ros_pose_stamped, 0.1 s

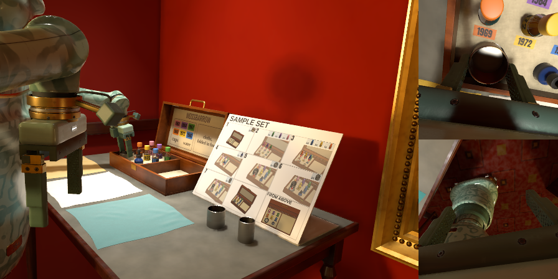R 352 -213 1009, 0 0 -100, 0 -100 0, 110. L 245 674 865, 14 12 -98, 64 -77 0, 57. Base. Camera 557 -681 1200, 2 98 -19, 100 -1 5
right_pose: {position: {x: 0.3520, y: -0.2131, z: 1.0087}, orientation: {x: -1.000, y: 0.000, z: 0.001, w: 0.000}}
right_gripper: {position: 0.1100}
left_pose: {position: {x: 0.2449, y: 0.6743, z: 0.8649}, orientation: {x: -0.937, y: -0.336, z: -0.087, w: 0.032}}
left_gripper: {position: 0.0566}
base: {forward: 0.0000, left: 0.0000, turn_left: 0.000}

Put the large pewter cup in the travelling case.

right_pose: {position: {x: 0.3517, y: -0.2133, z: 1.0087}, orientation: {x: -1.000, y: 0.000, z: 0.001, w: 0.000}}
left_pose: {position: {x: 0.2450, y: 0.6742, z: 0.8584}, orientation: {x: -0.937, y: -0.336, z: -0.088, w: 0.032}}
left_gripper: {position: 0.0511}
